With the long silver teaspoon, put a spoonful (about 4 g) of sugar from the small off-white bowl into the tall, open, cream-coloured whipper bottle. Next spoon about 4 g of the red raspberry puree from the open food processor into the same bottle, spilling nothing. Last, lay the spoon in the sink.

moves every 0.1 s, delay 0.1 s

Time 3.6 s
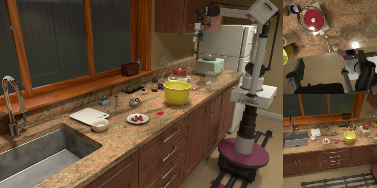C520 R624545715500600500564500577126e751492703

hold
B500502500
B500506500
B500513500
B500520500
B500526500
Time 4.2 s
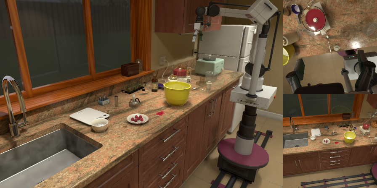C520 R621545711500600500564500577126e748492699

B500532499
B500537499
B500543499
B499548500
B499552500
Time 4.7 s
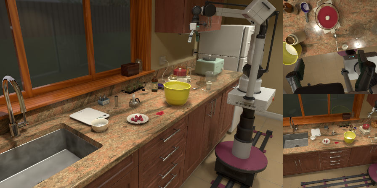C520 R607545694500600500564500577126e734492683

B500556499
B500560499
B500564499
B499567499
B499569499
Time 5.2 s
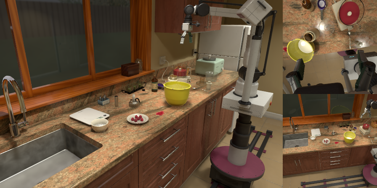C520 R585545669500600500564500576126e713492657

B500570499
B499572499
B499572499
B499572499
B499572499
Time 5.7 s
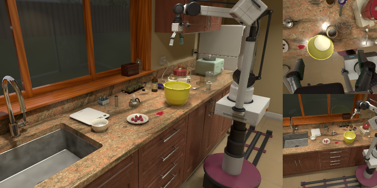C520 R560545639500600500565500576126e687492626

B499571499
B499569499
B499566499
B499563499
B499560499
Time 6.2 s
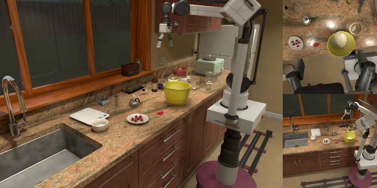C520 R536545610500600500565500576126e663492597

B499557499
B499552500
B499547500
B499542499
B499537499
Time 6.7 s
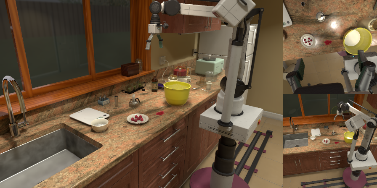C520 R519545589500600500565500576126e646492576

B500532500
B500526500
B499519500
B499512500
B500506500
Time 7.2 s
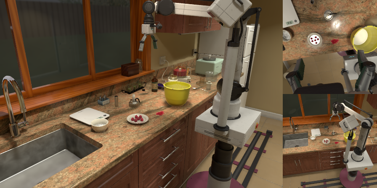C520 R511545579500600500565500576126e638492566

hold
hold
hold
hold
hold
R501500501500500500460
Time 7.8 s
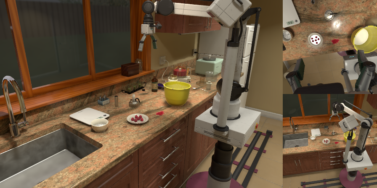C520 R510545579500600500565500576126e637492566

R506504505500500500460
R513508510500500501460
R526516520501500501460
R537522528502500502460
R547528537502501502460
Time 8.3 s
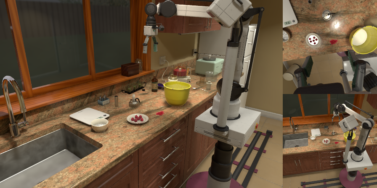C520 R517549585499600501565500576078e645492565

R553532542502501502460
R556535544502501502468
R557535545503500502500
R558536545503501502500
R558536545503501502500
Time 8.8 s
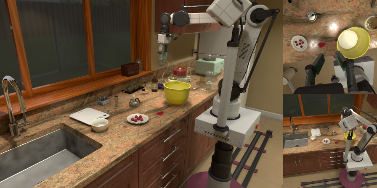C520 R541564603495600503566501575032e664495557

R558536545
R559535545503500501500
R558535546503501502500
R558535546503501502500
R558535546503501502500
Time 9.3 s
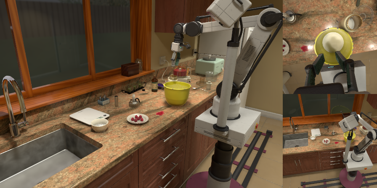C520 R563577620492599506567501575032e672499545

R558536546503501501500
R559536546504501501500
R559535546504501501500
R558535546503500501500
R558535546503500501500
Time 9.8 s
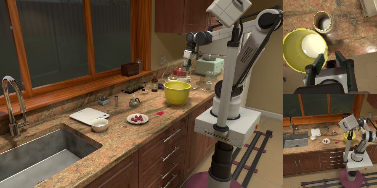C520 R587592639488599509567501574032e665501531

R558535546503501501500
R558535546503501501500
R559535547503501501500
R558535547503501501500
R557536545503501501500
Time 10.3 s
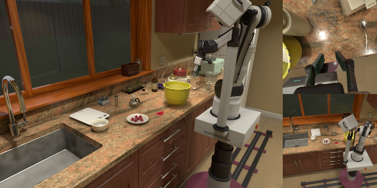C520 R614609660484598513568501574032e645495540

R555537544503501501500
R552540541
R548542539502501500500
R543541534
R537538530
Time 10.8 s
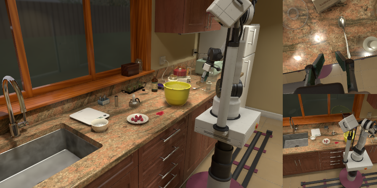C520 R636626676482597516568501573032e640492568

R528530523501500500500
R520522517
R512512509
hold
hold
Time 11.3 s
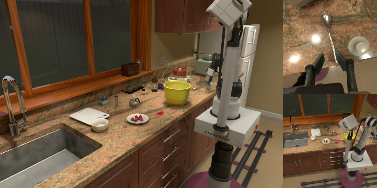C520 R644634683482597517568500573032e643494583

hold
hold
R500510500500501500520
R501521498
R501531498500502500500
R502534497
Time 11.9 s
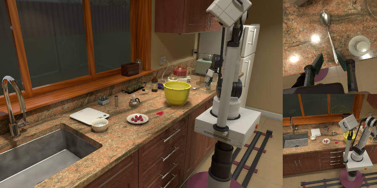C520 R644639682482597517569500572049e643495589

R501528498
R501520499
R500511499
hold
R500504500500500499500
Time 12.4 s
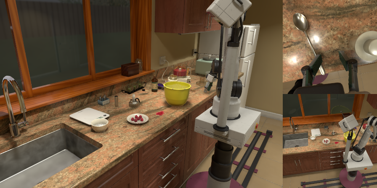C520 R645648682482597517570501571048e645497597

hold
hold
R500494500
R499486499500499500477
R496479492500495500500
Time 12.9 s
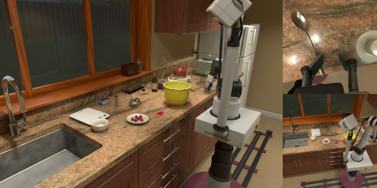C520 R645647682483597517570500571049e644497595

R493476485500489500500
R491479480500485500500
R490483479500484500500
R493490485500488500500
R496495492
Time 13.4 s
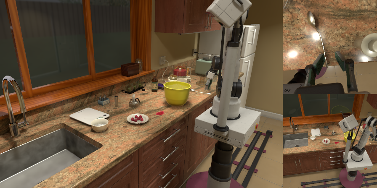C520 R642639675480597513557500582030e642494582

hold
hold
hold
R498505499498503496504
R496511497495506492500
R495517497493508489500
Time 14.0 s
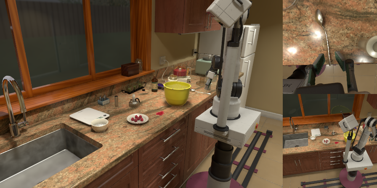C520 R641639674482598512555500583034e642494583

R496520497492507489500
R497520498494505492500
R498518499
R500514499
R500510500
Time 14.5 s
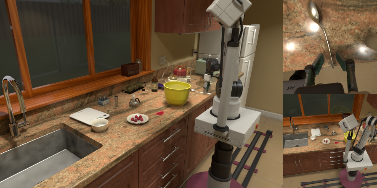C520 R639646673494600505562500579034e641495592

R500506500
R500503500
hold
hold
R500500500500500500466
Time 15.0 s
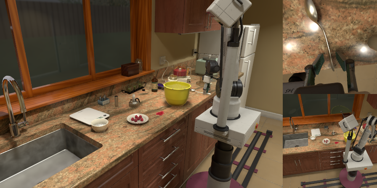C520 R639649673494600504562500579034e641496595

hold
hold
hold
hold
hold
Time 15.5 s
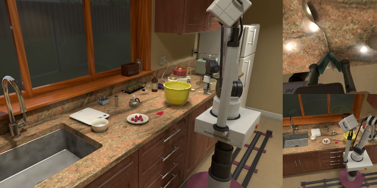C520 R639649673494600504562500579003e641496595

hold
hold
R498498500504505497500
R497496500509509493500
R495493499514514489500
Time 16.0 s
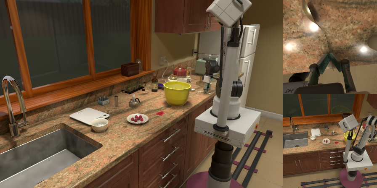C520 R639649673495600505563499578002e641496594

R494492499517517487500
R493494499518518485500
R492497500517519483500
R491499500516519482500
R491500501515519481500
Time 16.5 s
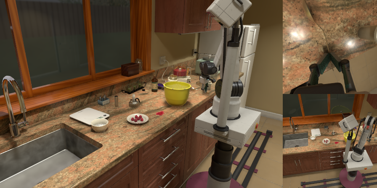C520 R636646672522594527577467555002e635495588

R491501501514519480500
R491501501512519480500
R492502501510518480500
R493502501508515482500
R495502500505510488500
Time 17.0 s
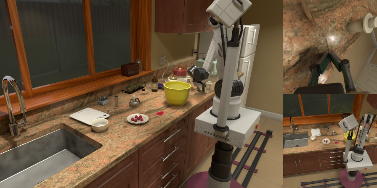C520 R633646673554577534574437525002e621501603

R498502500501506494510
hold
hold
hold
R500500500499500500506
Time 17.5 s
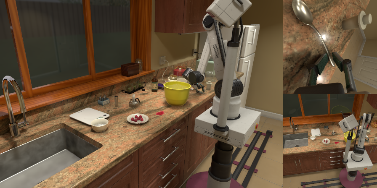C520 R632647673562571532570431518015e618503607

R500496500499499502500
R500492500498499504508
R501487500497499508500
R501485500496498512500
R501486500495494521500
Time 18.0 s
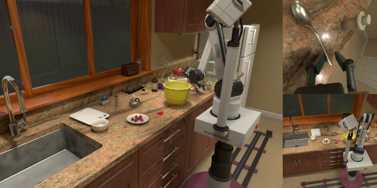C520 R632644673558576530574435521030e624499599

R502488500494490530500
R502490499493487536500
R502490499492486538500
R502490500492485537500
R502491502493487533500
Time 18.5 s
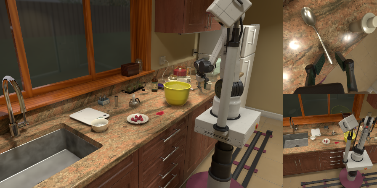C520 R633640673515595526589476538030e638493576

R501493502496491522500
hold
R499498500500498504500
hold
hold
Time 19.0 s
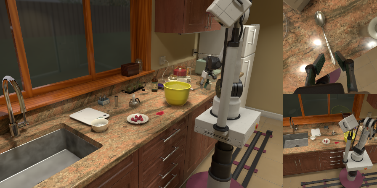C520 R633637673489597521588500548030e640493575

hold
R501509500500495500500
R502518500500491500500
R503525501500488500500
R502526500500489500500
